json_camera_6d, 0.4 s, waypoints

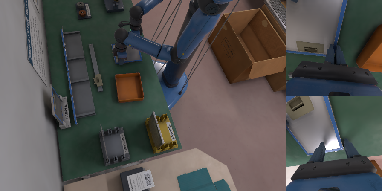R -60 -341 1322, -9 55 83, -11 -83 54, 62. L -139 -209 1253, -11 47 88, 24 87 -43, 9. Base. Camera 1082, 12 -41 -90
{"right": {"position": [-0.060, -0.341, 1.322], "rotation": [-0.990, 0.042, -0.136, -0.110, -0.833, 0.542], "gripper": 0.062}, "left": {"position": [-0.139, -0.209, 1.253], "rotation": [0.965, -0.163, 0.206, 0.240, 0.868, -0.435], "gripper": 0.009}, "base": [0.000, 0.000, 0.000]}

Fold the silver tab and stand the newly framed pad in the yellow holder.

{"right": {"position": [-0.055, -0.329, 1.316], "rotation": [-0.962, 0.186, -0.201, -0.267, -0.800, 0.538], "gripper": 0.060}, "left": {"position": [-0.137, -0.217, 1.258], "rotation": [0.963, -0.175, 0.204, 0.247, 0.873, -0.419], "gripper": 0.000}, "base": [0.000, 0.000, 0.000]}
